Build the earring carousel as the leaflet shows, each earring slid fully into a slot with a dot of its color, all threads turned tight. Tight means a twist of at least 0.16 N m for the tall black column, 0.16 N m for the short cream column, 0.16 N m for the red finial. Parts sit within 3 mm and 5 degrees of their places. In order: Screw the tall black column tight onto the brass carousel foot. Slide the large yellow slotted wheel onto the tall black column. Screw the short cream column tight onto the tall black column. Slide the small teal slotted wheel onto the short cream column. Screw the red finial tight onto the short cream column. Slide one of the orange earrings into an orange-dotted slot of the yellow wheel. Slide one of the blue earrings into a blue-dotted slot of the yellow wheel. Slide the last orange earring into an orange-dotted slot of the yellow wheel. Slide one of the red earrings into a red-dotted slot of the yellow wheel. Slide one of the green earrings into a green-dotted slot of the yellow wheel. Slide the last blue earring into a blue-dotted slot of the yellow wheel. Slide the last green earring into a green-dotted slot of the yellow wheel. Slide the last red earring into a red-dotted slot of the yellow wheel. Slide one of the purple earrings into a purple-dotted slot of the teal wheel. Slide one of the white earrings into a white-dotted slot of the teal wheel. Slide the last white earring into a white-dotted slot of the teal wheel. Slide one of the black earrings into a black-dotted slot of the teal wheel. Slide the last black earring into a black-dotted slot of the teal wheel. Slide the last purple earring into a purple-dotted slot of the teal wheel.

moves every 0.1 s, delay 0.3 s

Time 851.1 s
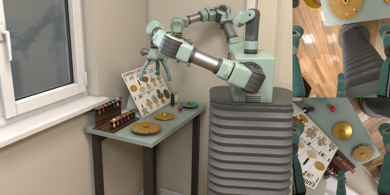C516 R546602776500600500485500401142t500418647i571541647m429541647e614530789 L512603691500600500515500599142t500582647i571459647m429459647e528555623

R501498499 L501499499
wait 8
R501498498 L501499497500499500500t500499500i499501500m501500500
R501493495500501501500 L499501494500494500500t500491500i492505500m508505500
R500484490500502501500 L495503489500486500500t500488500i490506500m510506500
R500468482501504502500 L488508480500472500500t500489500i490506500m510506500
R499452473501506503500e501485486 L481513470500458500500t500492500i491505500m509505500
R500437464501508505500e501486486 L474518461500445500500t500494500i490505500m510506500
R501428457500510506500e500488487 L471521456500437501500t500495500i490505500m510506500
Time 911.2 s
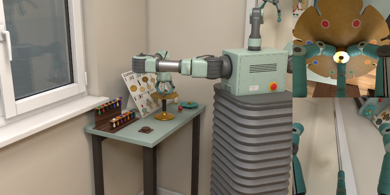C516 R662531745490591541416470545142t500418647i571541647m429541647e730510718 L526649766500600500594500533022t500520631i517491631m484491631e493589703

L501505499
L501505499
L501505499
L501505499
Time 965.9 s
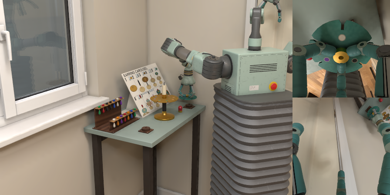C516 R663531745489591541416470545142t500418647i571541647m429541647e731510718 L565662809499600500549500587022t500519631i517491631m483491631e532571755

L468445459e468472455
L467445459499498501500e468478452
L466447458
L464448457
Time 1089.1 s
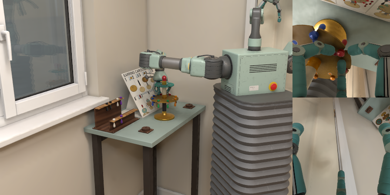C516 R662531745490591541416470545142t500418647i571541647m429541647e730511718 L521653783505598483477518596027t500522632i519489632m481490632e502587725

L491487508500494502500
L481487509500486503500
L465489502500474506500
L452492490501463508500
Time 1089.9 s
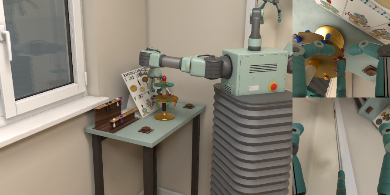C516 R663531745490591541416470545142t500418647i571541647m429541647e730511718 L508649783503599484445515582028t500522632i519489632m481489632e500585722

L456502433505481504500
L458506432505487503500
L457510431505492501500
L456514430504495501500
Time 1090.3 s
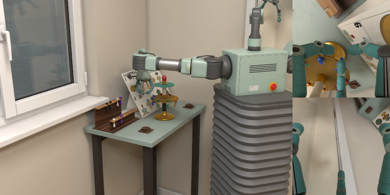C516 R662531744490591541416470545142t500418647i571541647m429541647e730511718 L491649765500600490420506559028t500522632i519489632m481489632e492587700

L455517430504497500500
L455519432504497500500
L458524438504498500500
L465528449504498500500
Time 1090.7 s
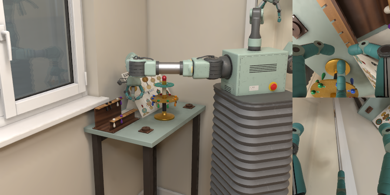C516 R662531745490591541416470545142t500418647i571541647m429541647e730511718 L476653743500600496415502553028t500522632i519489632m481489632e490590677

L476530465
L487529480
L495522491
L499515497
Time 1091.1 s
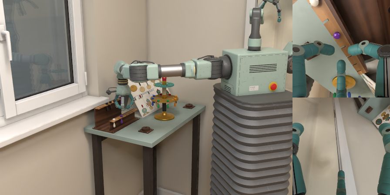C516 R662531744490591541416470545142t500418647i571541647m429541647e731511719 L464662726501600500414501551028t500522632i519489632m481489632e492592663

L501507499
hold
L501500499
hold
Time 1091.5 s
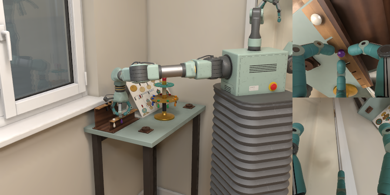C516 R662531745490591541416470545142t500418647i571541647m429541647e731511719 L463668724500600500414500551028t500522632i519489632m481489632e492592662

hold
Lm500500501
Lt500500501
Lt500496501i497502501m503502501
Lm504502500
L502499500t500495500i496502500
Lt500496500i496502500m504503500
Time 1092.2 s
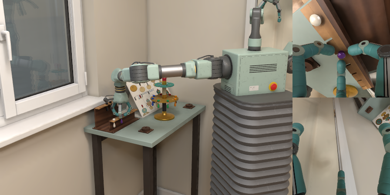C516 R662531745490591541416470545142t500418647i571541647m429541647e730511719 L462668724500600500414500551028t500522632i519489632m481489632e492592662

Lt500496500i496502500m504502500
Lt500497500i496502500m504502500
Lt500496500i496502500m504502500
Lt500496500i496502500m504502500
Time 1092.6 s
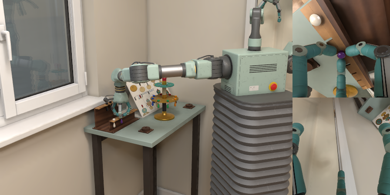C516 R662531745490591541416470545142t500418647i571541647m429541647e730511719 L463668724500600500414500551017t500516632i515491632m485492632e492592662

Lt500500499i499501499m501501499
Lt500498497i495503496m505503496
L501499499t500496496i492505494m508505494
L501495499t500494496i492505494m508505494
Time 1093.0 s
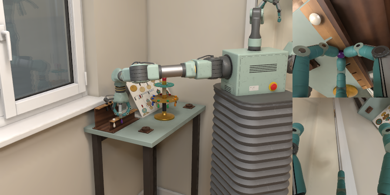C516 R662531745490591541416470545142t500418647i571541647m429541647e730511719 L463668724500600500414500551011t500513633i512493633m488493633e492592662

L502491499i492504495m508504495
L507491496
L513493493
L522494491t500495497
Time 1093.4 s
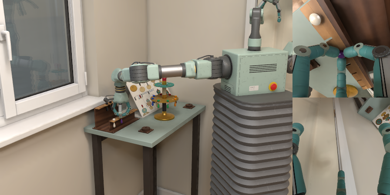C516 R662531745490591541416470545142t500418647i571541647m429541647e730511719 L463668724500600500414500551010t500513631i511494632m489494632e492592662

L530491492500499499500
L534483503500498498500
L536474517500497497500
L535465534500496495500
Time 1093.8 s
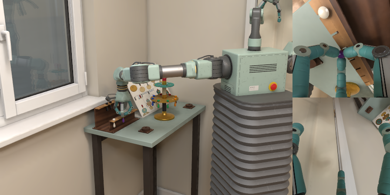C516 R662531745490591541416470545142t500418647i571541647m429541647e731511718 L468666722500600500414500551010t500513631i511494632m489494632e493592658

L534459545499496494500
L533455551499496494500
L532453553499495494500
Re500500500 L533453553499495494500e495489551
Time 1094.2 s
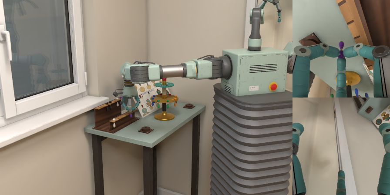C516 R662531745490591541416470545142t500418647i571541647m429541647e730511719 L479657730504600500412504548010t500513631i511494632m489494632e492591662

L533453553500495494500e497486554
L534455554500496494500e500482556
L536459553499496495500
L540468548499497495500
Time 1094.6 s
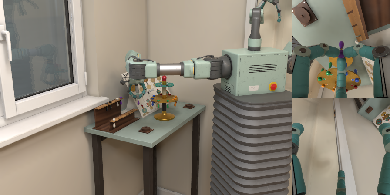C516 R662531745490591541416470545142t500418647i571541647m429541647e730511718 L489643747511599499410510543010t500513631i511494632m489494632e490589677

L542477539
L537487525500499497500
L529494513
L518498504
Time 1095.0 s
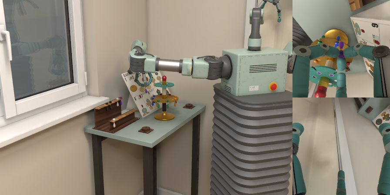C516 R662531745490591541416470545142t500418647i571541647m429541647e730511718 L501632763516599499409515540010t500513631i511494632m489494632e491584694

hold
hold
hold
hold
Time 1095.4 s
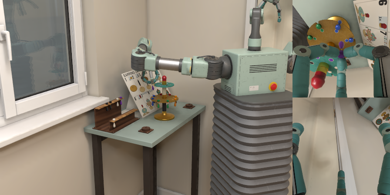C516 R662531745490591541416470545142t500418647i571541647m429541647e730511718 L508631766518598499410517539010t500513631i511494632m489494632e492583697

hold
hold
L505498499
L510499498
L514500498
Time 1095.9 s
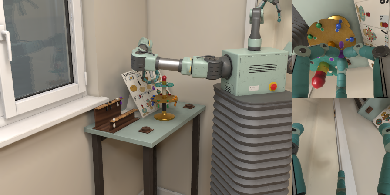C516 R662531745490591541416470545142t500418647i571541647m429541647e730511718 L508631766518598499410517539010t500513631i511494632m489494632e492584697

L516500498
L514500498
L512500498
L508500498
